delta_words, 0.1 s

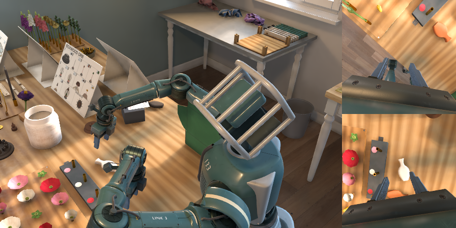R -297 950 1153, -23 97 12, 49 1 87, 56. L -139 928 818, -13 99 5, 36 0 93, 56. Base. Camera 1109, 0 57 82, 100 0 0

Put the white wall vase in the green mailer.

R left 17 down 44 away 22 tipaway 0 L right 0 B500500500
